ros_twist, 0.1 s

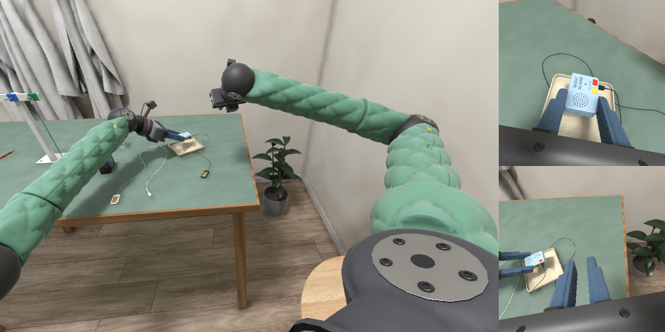R 737 -511 203, 76 -31 -57, -35 -94 4, 15. L 907 -398 60, -6 -84 -54, -100 8 -1, 39. Camera 126 -68 456, 61 -56 -56, -68 -73 0

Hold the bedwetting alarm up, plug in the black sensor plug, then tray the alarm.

right_twist: {linear: {x: 0.001, y: 0.000, z: 0.000}, angular: {x: 0.00, y: 0.00, z: 0.00}}
right_gripper: {position: 0.015}
left_twist: {linear: {x: 0.002, y: -0.004, z: -0.020}, angular: {x: 0.00, y: 0.00, z: 0.00}}
left_gripper: {position: 0.029}
